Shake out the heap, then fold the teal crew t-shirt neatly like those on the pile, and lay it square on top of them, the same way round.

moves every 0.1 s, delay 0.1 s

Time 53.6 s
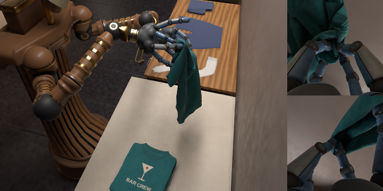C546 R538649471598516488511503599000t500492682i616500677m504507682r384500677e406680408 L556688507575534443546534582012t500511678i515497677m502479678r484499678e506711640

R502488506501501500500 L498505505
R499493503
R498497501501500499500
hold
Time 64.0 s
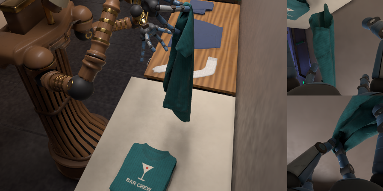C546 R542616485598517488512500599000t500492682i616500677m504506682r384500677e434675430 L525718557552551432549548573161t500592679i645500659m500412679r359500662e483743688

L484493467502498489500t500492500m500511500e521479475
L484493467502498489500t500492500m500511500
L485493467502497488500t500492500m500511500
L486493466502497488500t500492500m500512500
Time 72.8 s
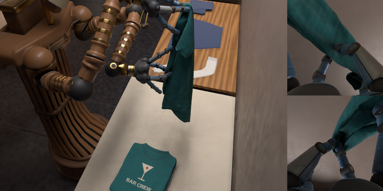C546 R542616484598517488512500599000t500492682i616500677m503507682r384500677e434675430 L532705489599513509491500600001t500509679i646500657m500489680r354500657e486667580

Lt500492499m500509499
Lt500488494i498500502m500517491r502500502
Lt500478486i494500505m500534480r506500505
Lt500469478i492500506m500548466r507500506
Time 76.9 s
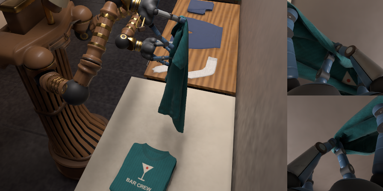C546 R538628480595527485502544590000t500492682i616500677m504506682r384500677e429676424 L541701521596524488521459589000t500509682i616500677m501492683r384500677e498677631

R494510496488497506500 L509485526513508501500e497512538
R494511495488497506500 L510483524513508500500e494507536
R494511496488497505500 L509482524513508500500e495512533
R494511496489497505500 L508479523512508500500e493508530
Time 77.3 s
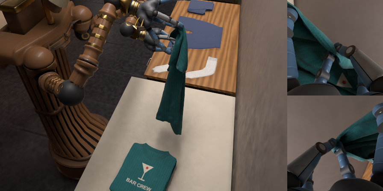C546 R536633478594531484494560580000t500492682i616500677m505506682r384500677e425675422 L545695533594528481532442575000t500509682i616500677m501492683r384500677e496680648

R494511496489497505500 L508478521512508501500e493507526
R494511496488497505500t500533478 L508477519513508501500e496510520
R494510495488497505500 L507478517513509501500e494504518
R494510496489496506500 L504477514512509500500
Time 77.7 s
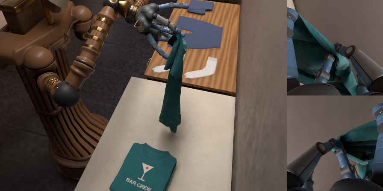C546 R534639476592535482485573567000t500492682i616500677m506506682r384500677e421675420 L549686542591534476542429557000t500509682i616500677m501492683r384500677e493684660

R493510496489495506500e503509497 L502476513512508499500
R493510495489495506500e509516498 L501476512513508499500e494497508
R494511495490495506500e505511498 L502476511513508499500e501505503
R495510496490495506500 L504476510513508499500e499500502
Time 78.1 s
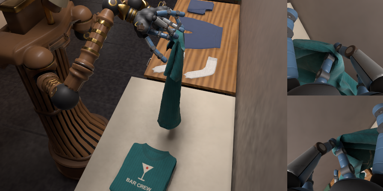C546 R531644474590540482474582552000t500492682i616500677m506506682r384500677e421677418 L551676548587539472548420536000t500509682i616500677m501492683r384500677e489681666

R494510496489495506500 L502474510513508499500e496493502
R493510496489494506500 L501472509513508499500e502498495
R493509496490494506500 L501472507512508500500e504499492
R495509496491495506500 L500474505512508500500e501493492
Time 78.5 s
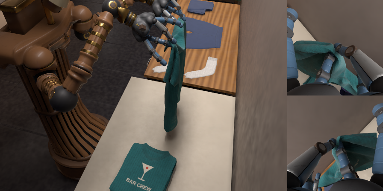C546 R529649472587545482463586535000t500492682i616500677m506506682r384500677e418678416 L552665552584544469550414512000t500508681i616500677m501492683r384500677e488679667

R495508496492496505500 L499475504511507499500e502494490
R495506497493497504500 L499480503508505499500e505499488
R496503499495498503500 L499487501505503499500e506502489
R498501500 L500494500
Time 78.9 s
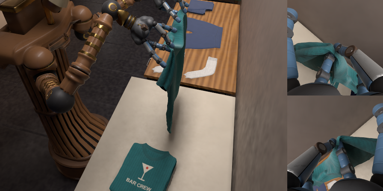C546 R528653470585549482454587521000t500492682i616500677m507506682r384500677e416677415 L553655553581549467550414492000t500508681i616500677m501492683r384500677e489677663

R499500500500499500500
L498499501500500499500
hold
hold
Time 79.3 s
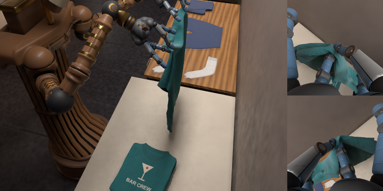C546 R528654470585550482453586518000t500492682i616500677m507506682r384500677e416678414 L553653553581550468549414490000t500508681i616500677m501492683r384500677e489677662

R498499501
R498499502 L499499500
hold
L498499500
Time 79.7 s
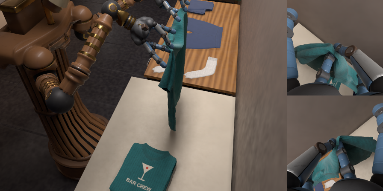C546 R527654470585550482453586519000t500492682i616500677m507506682r384500677e416678414 L553653553581549468549413490000t500508681i616500677m501492683r384500677e489677662

hold
hold
hold
R499499501
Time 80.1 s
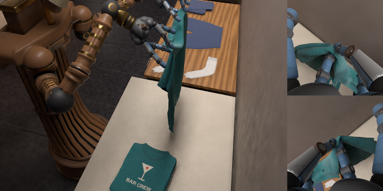C546 R527653470585550482453586519000t500492682i616500677m507506682r384500677e416678415 L553653553581549468549413490000t500508681i616500677m501492683r384500677e489677662

hold
hold
hold
hold
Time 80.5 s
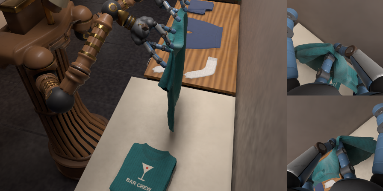C546 R528653470585550482453586519000t500492682i616500677m507506682r384500677e416677415 L553653553581549468549413490000t500508681i616500677m501492683r384500677e489677662

hold
hold
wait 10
R498500500
Re502500499 Le502499499
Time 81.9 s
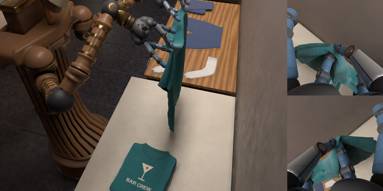C546 R528654470585550482453586519000t500492682i616500677m507506682r384500677e416677415 L553653553581549468549413490000t500508681i616500677m501492683r384500677e489677662

Re502498498 Le503498500
Re502496497 Le503497501
Re502496496 Le503496502
Re502495496 Le504495503
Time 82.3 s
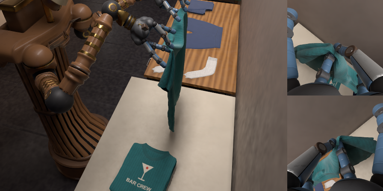C546 R528654470585550482453586519000t500492682i616500677m507506682r384500677e416676414 L553653553581549468549413490000t500508681i616500677m501492683r384500677e490676663

Re501494496 L499501501e504495503
Re501493495 Le504494503
Re501493495 Le504493503
R499500501e501493495 L498499500e503492503
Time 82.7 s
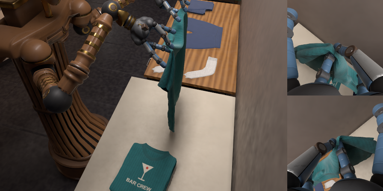C546 R528654470585550482453586519000t500492682i616500677m507506682r384500677e415673411 L553654553581549468549413490000t500508681i616500677m501492683r384500677e491673665

Re502493496 Le503492502
Re502493496 Le504493502
Re501493496 Le503493503
Re501493496 Le503493502
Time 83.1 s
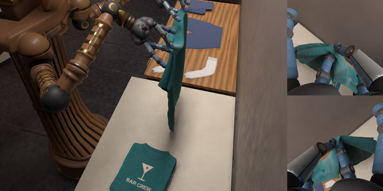C546 R528654470585550482453586518000t500492682i616500677m507506682r384500677e415669409 L553653553581549468549413490000t500508681i616500677m501492683r384500677e492669667

R498499500e501494497 L498499501e503494502
Re501495498 Le502495501
R498498500e502497499 Le502496500
Re502498499 L499498500
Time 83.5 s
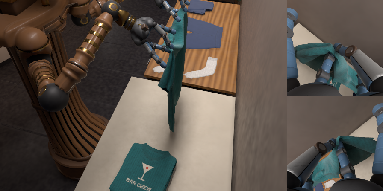C546 R528654470585550482453586519000t500492682i616500677m507506682r384500677e414666407 L553654553581549468549413490000t500508681i616500677m501492683r384500677e492666669

hold
L498498501
L498498501
hold
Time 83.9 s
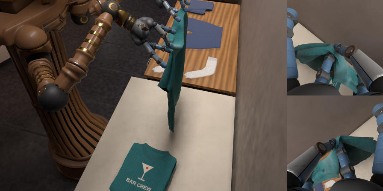C546 R528654470585550482453586519000t500493682i616500677m507506682r384500677e414665406 L553653553581549468549413490000t500508681i616500677m501492683r384500677e493665669

hold
hold
hold
hold
hold
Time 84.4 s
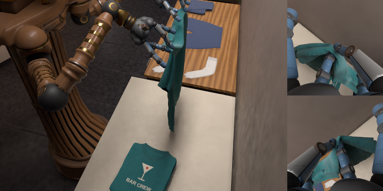C546 R528654470585550482453586519000t500493682i616500677m507506682r384500677e414665407 L553653553581549468549413490000t500508681i616500677m501492683r384500677e493665669

hold
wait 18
R504499501 L503500501501500500500
R510500502499501500500 L510501502
R518502503 L519502504501500500500
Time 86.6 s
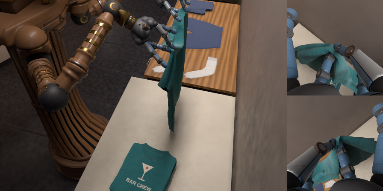C546 R529654470585550482453586518000t500493682i616500677m507506682r384500677e415665407 L554654553581550468549413489000t500508681i616500677m501492683r384500677e493664669

R525503504499501501500 L526503506501499500500
R530504504499501501500 L530504505501499500500
R531505503498501501500 L531505504502499500500
R530506502 L530506504502499500500
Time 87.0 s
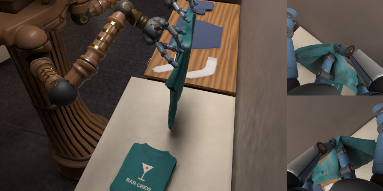C546 R542656471583551480452586518000t500493682i616500677m507506682r384500677e422664412 L567656555581551470550414488000t500508681i616500677m501492683r384500677e494667668

R530505502499501500500 L529506503502499500500
R530506500498501500500e519500514 L530506501
R529507498498501500500e518500514 L530507499501499499500
R529508497499501500500e517503513 L529508498502499499500
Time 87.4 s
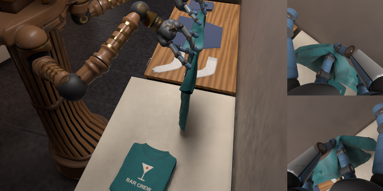C546 R556659471582552477450585516000t500493682i616500677m507506682r384500677e431663418 L582659556580553472551415486000t500508681i616500677m501491683r384500677e496668665

R528508496499501501500e518505514 L527508496502499500500
R527508494e518506514 L527508494
R528509492499501500500 L527509492501499499500
R531510490 L530510491501500500500
